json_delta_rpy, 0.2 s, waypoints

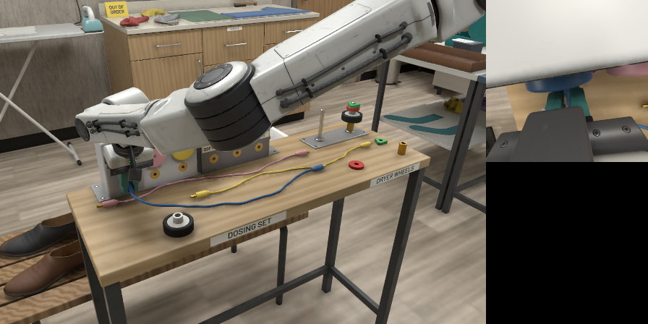R 827 366 849, 34 0 -94, 0 -100 0, 14. Camera -1 561 1342, 75 -46 -47, -52 -86 1

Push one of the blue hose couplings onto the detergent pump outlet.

{"arm": {"position": {"x": 6.0, "y": 0.0, "z": 1.1}, "rotation": {"roll": 0.2, "pitch": -0.8, "yaw": 0.0}, "grip": 0.00}}
